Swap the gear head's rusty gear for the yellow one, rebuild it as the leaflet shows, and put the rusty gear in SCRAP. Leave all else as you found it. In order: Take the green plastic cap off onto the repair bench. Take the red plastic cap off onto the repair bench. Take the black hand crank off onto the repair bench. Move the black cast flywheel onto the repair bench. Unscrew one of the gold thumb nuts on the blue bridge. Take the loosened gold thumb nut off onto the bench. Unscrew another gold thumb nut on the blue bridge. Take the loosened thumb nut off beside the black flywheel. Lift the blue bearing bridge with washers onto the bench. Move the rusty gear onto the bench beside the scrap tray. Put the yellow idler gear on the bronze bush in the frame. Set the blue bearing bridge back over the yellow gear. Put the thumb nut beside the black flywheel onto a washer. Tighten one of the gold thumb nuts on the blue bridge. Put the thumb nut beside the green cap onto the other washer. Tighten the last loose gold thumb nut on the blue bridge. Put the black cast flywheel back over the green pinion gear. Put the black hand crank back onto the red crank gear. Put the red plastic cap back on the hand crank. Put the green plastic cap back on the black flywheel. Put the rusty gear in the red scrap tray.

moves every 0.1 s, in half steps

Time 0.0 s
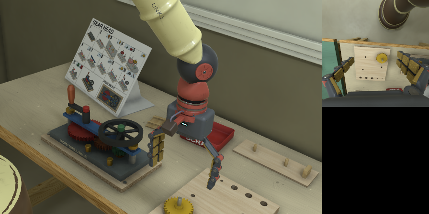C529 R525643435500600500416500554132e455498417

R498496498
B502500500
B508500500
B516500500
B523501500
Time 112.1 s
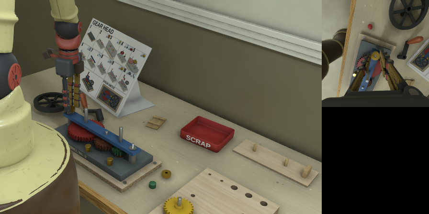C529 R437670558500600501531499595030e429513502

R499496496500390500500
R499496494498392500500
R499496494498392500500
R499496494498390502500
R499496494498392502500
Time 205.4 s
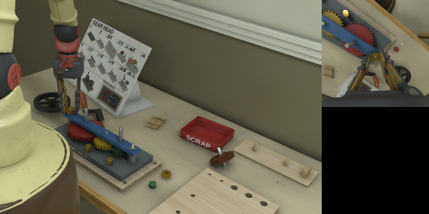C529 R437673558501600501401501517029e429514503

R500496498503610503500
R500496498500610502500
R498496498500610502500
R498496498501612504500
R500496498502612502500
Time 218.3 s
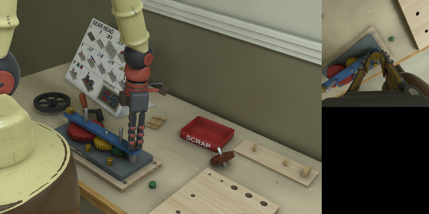C529 R494671510500600500526500404029e462509477

R500500498500584498500
R500500498500602498500
R500500498500606500500
R500500498500608500500
R500500498500608500500
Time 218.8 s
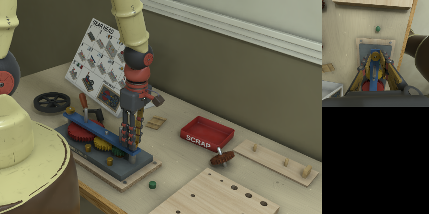C529 R494671510500600500436500423029e462509477

R500500498500606500500
R498500498500606500500
R498500500500608498500
R498500500500608500500
R500500500500606500500
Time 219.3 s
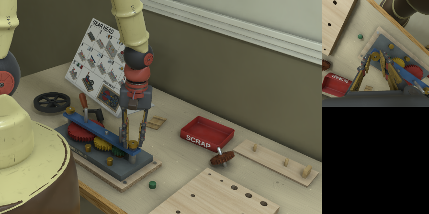C529 R494671509500600499400500502029e462509477

R500500500500606500500
R500500500502608498500
R500500500502608498500
R500500500500606498500
R500500500500606500500
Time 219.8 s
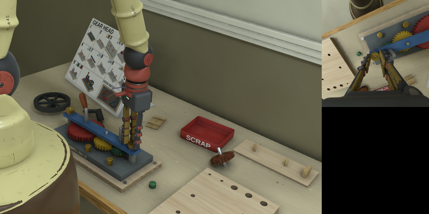C529 R494671509500600499456501590029e462509477

R500500500500606498500
R500500500500608498500
R500500500502608498500
R500500500500606498500
R502500500500606500500
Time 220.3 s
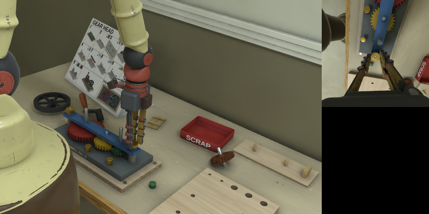C529 R494671510500600499552501585029e462509477

R502500500502606500500
R502500500500608498500
R502500500500608498500
R502500498502606498500
R502500498502606498500
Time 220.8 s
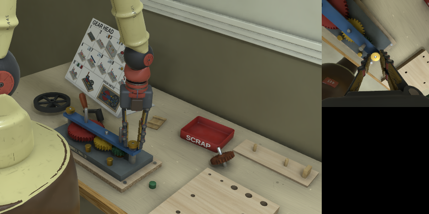C529 R494672510500600500600500503029e462509477

R502500498500608498500
R500500498500600498500
R500500498500562498500
R500500498500522498500
hold
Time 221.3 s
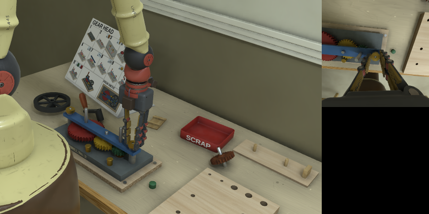C529 R494672510500600500585500447029e462509477

hold
R500496498500500500500
hold
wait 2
R500498498500500500515
R500500498500490500508
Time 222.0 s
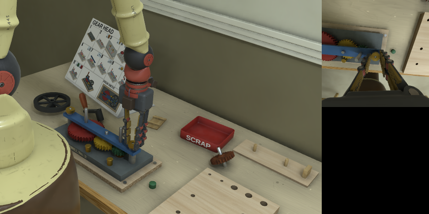C529 R494672510500600500585500447029e462509477

R500500498500448500500
R500500498500406500500
R500500498500384500500
R500500498500380500500
R499498496500382500500
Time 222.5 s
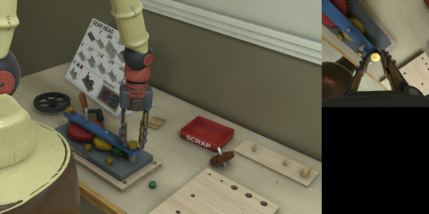C529 R494672510501600499596500527037e462509478

R499496496500382502500
R500496498500380502500
R500498498500380502500
R500498498500382500500
R500496498500382500500
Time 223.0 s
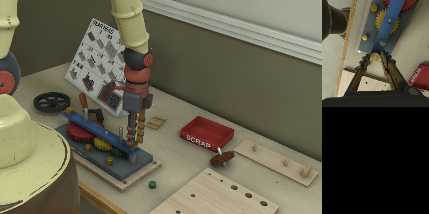C529 R494672510500600499518500598037e462509478

R500496498500382502500
R500498498500382502500
R500498498500380500500
R500496498500380500500
R500496498500382502500
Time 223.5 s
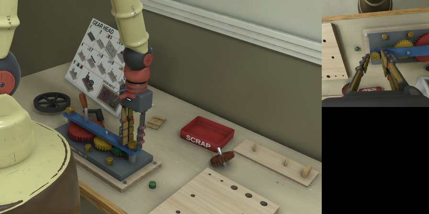C529 R494672510501600499418501558037e462509478

R499498496500382502500
R500498498500382500500
R500498498502382500500
R500496498502380500500
R500496498500380500500
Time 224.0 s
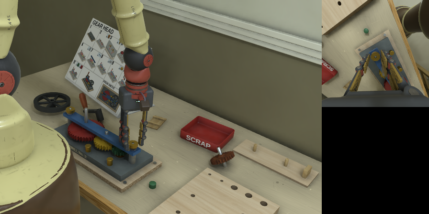C529 R494672510500600500412500452037e463509478

R498498498500382500500
R498498498500382500500
R500498498500382500500
R500496498500382502500
R499496496500382502500
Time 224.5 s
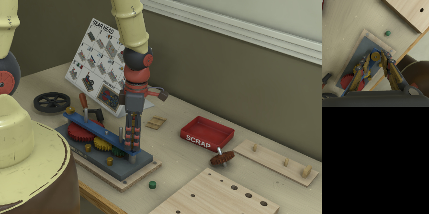C529 R494672510500600500506500400037e463509478

R500496498500390500500
R500498498500430500500
hold
hold
R500496498500500500500
R499496496500500500485
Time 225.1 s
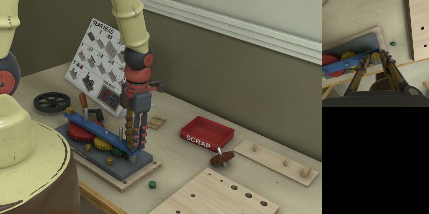C529 R494672510500600499556499417037e463509478

hold
R498498498500502500500
R498498498500504500500
R500498498500512500500
R500498498502548500500
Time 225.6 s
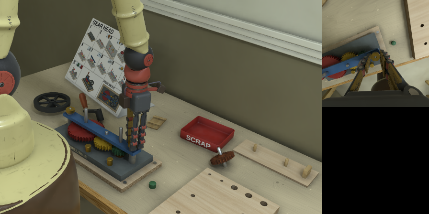C529 R494672510500600499548499412030e463509478

R500498498502588498500
R500498498500606498500
R498498498500610500500
R498498500500610500490
R498498500500610500500
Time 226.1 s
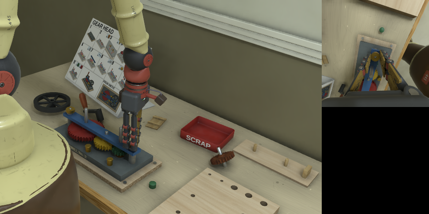C529 R494672510501600500452500412030e463509478

R500498500500610500500
R500498500500610500500
R500498500500610500500
R500498500500610500500
R500498500500610498500
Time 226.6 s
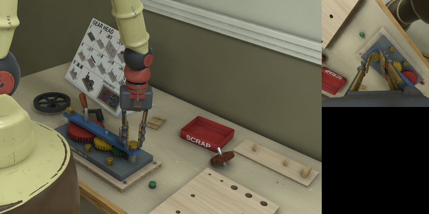C529 R494672509500600500400500497029e463509478

R500498500500610498500
R500498500500610498500
R500498500502610498500
R500498500502610498500
R500498500500610498500
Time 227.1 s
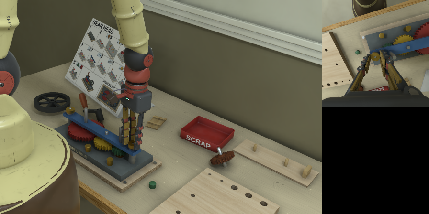C529 R494672510500600500447500585029e463509478

R500498500500610498500
R500498500500610498500
R500498500500610498500
R500498500500610498500
R500498500500610498500
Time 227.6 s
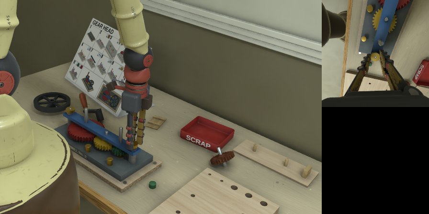C529 R494672510500600500547500588029e463509478

R500498498500610498500
R500498498500610500500
R500498498500610500500
R500498498500610498500
R500498498500610498500
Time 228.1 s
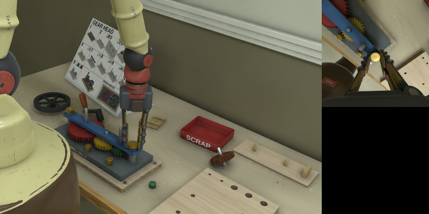C529 R494672510500600500600500504029e462509477

R500498498500610500500
R500498498500604500500
R500498498500564498500
R500498498500522498500
hold
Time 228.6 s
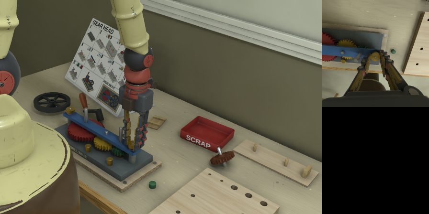C529 R494672510500600500585500447029e463509477

hold
R500498498500498500514
R500498498500490500508
R500498498500448500500
R500498498500404500500
R500496498500386500500
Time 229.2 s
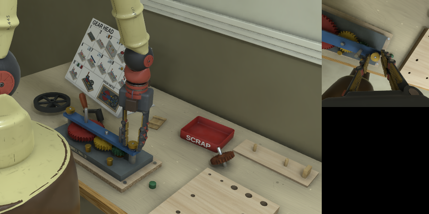C529 R494672510500600500598500482038e463509477

R498496498500382500500
R498496498500382500500
R499498496500382500500
R499498496500380502500
R500498498500380502500
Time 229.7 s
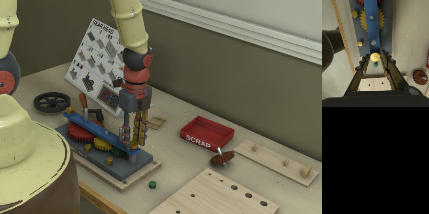C529 R494672510500600500558500581037e462509478

R502496498500382500500
R500496498500382500500
R500498498500382502500
R500498498500382502500
R500498498500382500500
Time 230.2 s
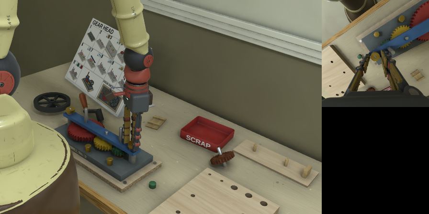C529 R494672510500600500452500588037e463509478

R500496498500380500500
R500496498500380500500
R500496498500382500500
R500498498500382502500
R500498498500382502500
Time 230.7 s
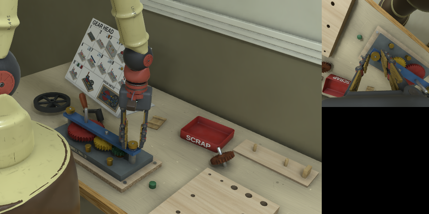C529 R494672510500600500400500495038e463509478

R500498498500382500500
R500496498502380500500
R498496498500380500500
R500496498500382500500
R500498498500382500500
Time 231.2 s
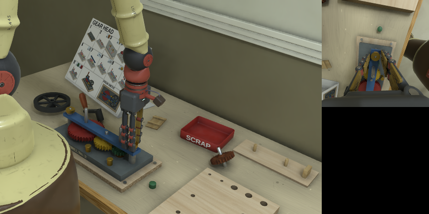C529 R494672510501600499452500412038e463509478

R500498498500382502500
R500498498500382502500
R500496498500390500500
R497496497500430500500
hold
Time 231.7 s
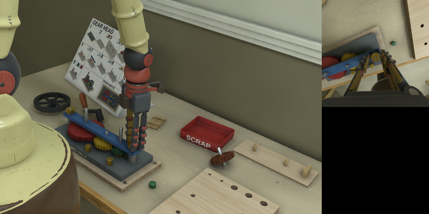C529 R494672510500600499554499416037e463509478

R500498498
hold
hold
hold
hold
R501496496
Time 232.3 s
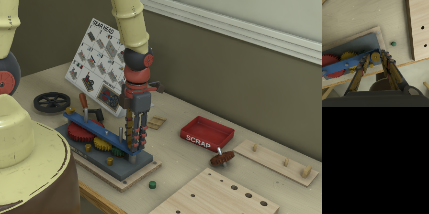C529 R494672510500600499555499417038e463509478

hold
hold
hold
R498498498500500500484
hold
R500498498502502500500
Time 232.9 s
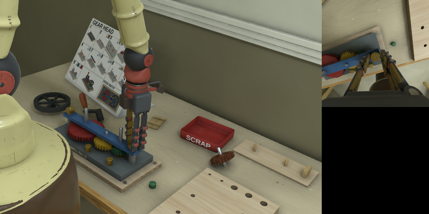C529 R494672510500600499555499417037e463509478

R500498498502510500500
R500496498500548500500
R501496496500590500500
R501496496500608500500
R499496496500610498500
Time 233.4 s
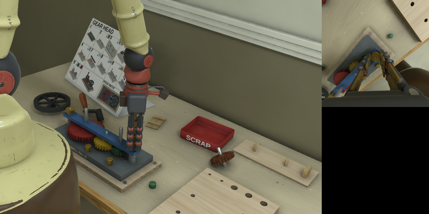C529 R494672510500600500502500400029e463509478

R499496496500610498500
R500496498500610500490
R500496498500610500500
R500496498500610500500
R500498498500610500500
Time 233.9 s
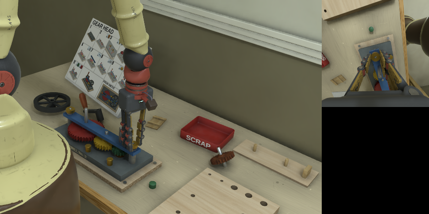C529 R494672509501600500415500448029e463509478

R500498498500610500500
R500498498500610500500
R500498498500610500500
R500498500500610498500
R500498500500610498500
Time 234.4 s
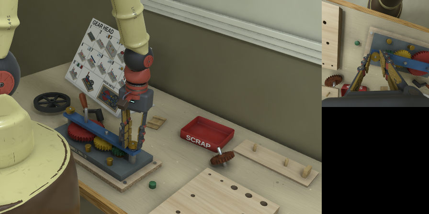C529 R494673509500600500407500538029e463509478

R502498500500610498500
R502498500500610498500
R502498500500610498500
R502498500500610498500
R502498500500610498500
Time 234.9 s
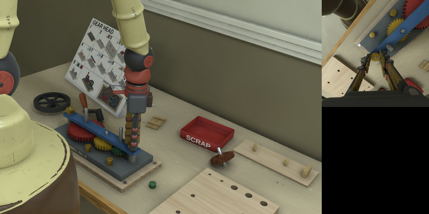C529 R494673509499600500496500600029e463510478

R502498500500610498500
R502498498500610498500
R503498497498610498500
R503498497498610498500
R503498497500610498500
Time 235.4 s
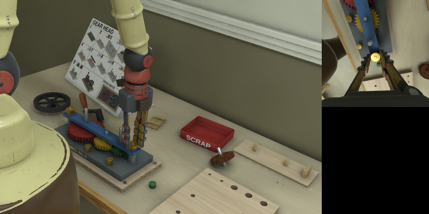C529 R494673510500600500585500553029e463509478

R503498497500610498500
R503498497500610498500
R502498498500610498500
R501498496500602498500
R501498496500564498500
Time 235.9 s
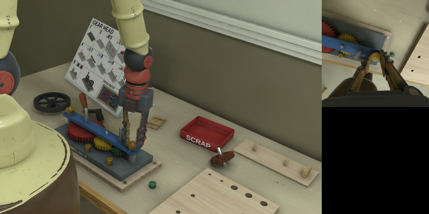C529 R494673510500600500590500456029e463510478

hold
hold
R501496496500500498500
hold
R501496496500498498514
R501496496500498498509
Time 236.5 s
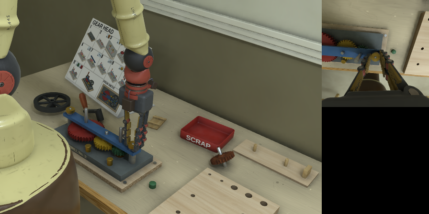C529 R494673510500600500585500447029e463510477

R501496496500488498500
R501496496500448500500
R501498496500404500500
R500498498500384500500
R498498498500380500500
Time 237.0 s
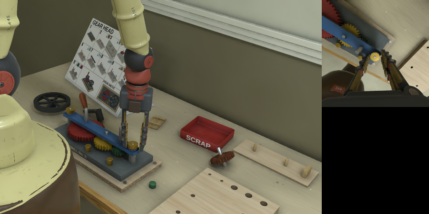C529 R494673509500600500600500504038e463510477

R500498498500382500500
R500498498500382500500
R500496498500382500500
R500496498500382500500
R500498498500382500500
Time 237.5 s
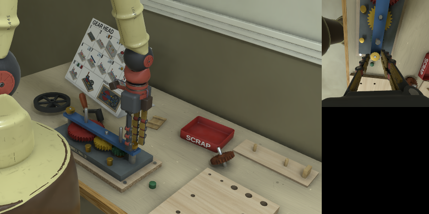C529 R494673510501600500540500592038e463509478

R499498496500382502500
R499498496500380502500
R500496498500380500500
R498496498500382500500
R500496498500382500500
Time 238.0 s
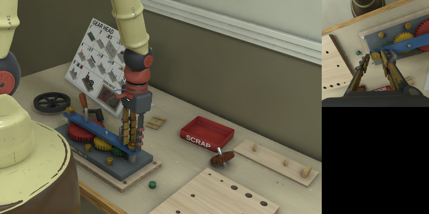C529 R494673510500600500434501575038e463509478

R500498498500382500500
R500498498500382502500
R500498498500382502500
R500498498500382500500
R500496498500382500500
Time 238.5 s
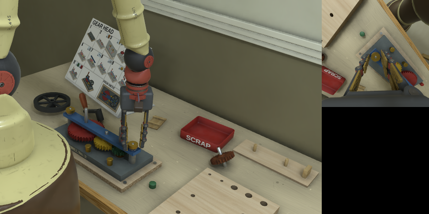C529 R494673509500600499404500473038e463510478

R500496498500382500500
R500496498502382500500
R500498498500380502500
R500496498500380502500
R500498500500382500500
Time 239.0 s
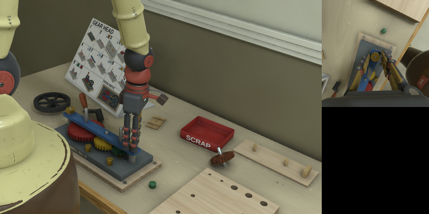C529 R494673509500600499483499401038e463509478

R500496498502382500500
R498496498500390500500
R500496498500432500500
R500498498500476500500
hold
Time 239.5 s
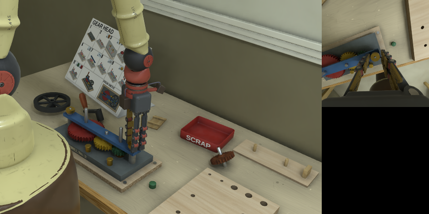C529 R494673510501600499555499416038e463509478

hold
R500498498500502500484
hold
R498496498500502500500
R498496498500512500500
R500498498500548500500
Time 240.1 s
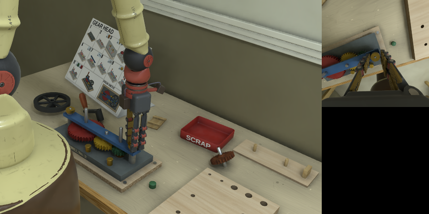C529 R494673510501600499551499414032e463509478

R499498496502588500500
R501498496502606500500
R501498496500610500500
R499498496500612500500
R499498496500612500490
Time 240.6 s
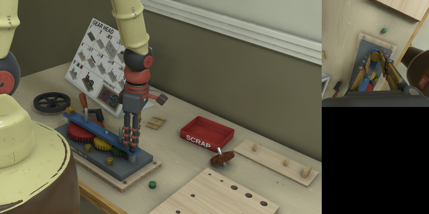C529 R494673510500600500460500408029e463509478

R500498498500610500500
R500498498498610500500
R500498498498610500500
R500498498500610500500
R500498498500610500500
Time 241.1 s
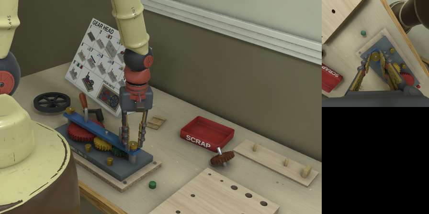C529 R494673509500600500401500488029e463509478

R500498498500610500500
R500498498500610498500
R500498500500610498500
R500498500500610498500
R502498500500610498500
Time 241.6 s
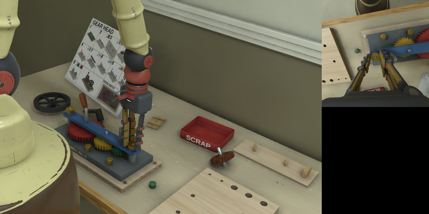C529 R494673509500600500439500580029e463510478

R502498500500610498500
R502498500500610498500
R502498500500608498500
R502498500500608498500
R502498500500610498500
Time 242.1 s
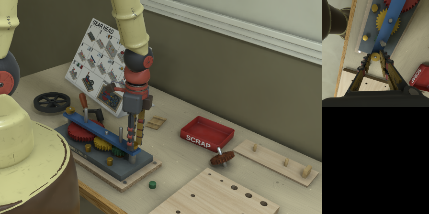C529 R494673509500600500538500593029e463510478

R502498498500610498500
R502498498500610498500
R503498497500610498500
R503498497500610498500
R503498497500610498500
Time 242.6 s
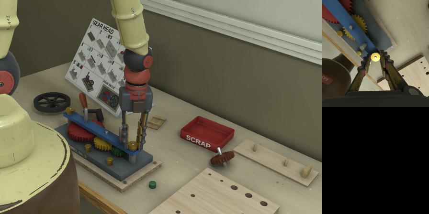C529 R494673510500600500599500514029e463510478

R503498497500610498500
R502498498500602498500
R502498498500562498500
R501498496500522498500
hold
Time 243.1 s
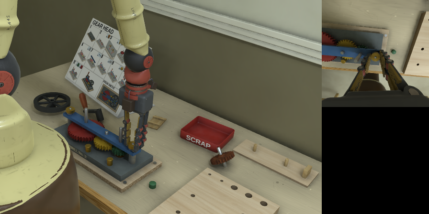C529 R494673510500600500585500447029e463510478

hold
R501498496500498498514
R501498496500488498508
R501498496500446498500
R501498496500402500500
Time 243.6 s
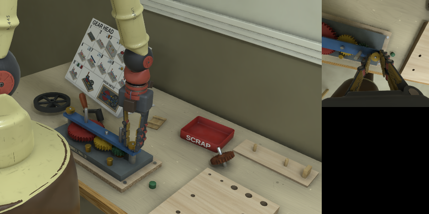C529 R494673510500600500596500470031e463510478

R501498496500382500500
R502498498500380500500
R500498498500380500500
R498496498500382500500
R497496497500382500500
